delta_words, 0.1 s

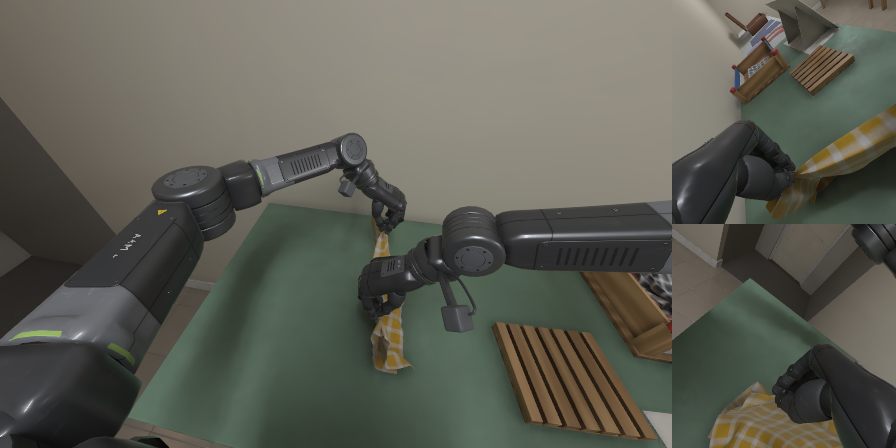R 78 431 232, 4 100 -2, -97 5 25, 0, tips 14 45 123, 22 53 126, 4 49 125, -12 47 122, -28 49 109. L 127 431 461, 3 100 0, -98 3 20, 0, tips 13 -40 124, 20 -52 126, 3 -50 125, -12 -47 122, -28 -49 109. Base. Head 12 42. Camera 631, 0 67 74, 100 0 0

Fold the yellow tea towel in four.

R left 17 down 9 away 3 tipright 1t503513495i498488496m500496498r500500500l500500500 L left 18 down 9 away 4 tipright 1t503484494i499512496m501506497r500500500l500500500 B500500500
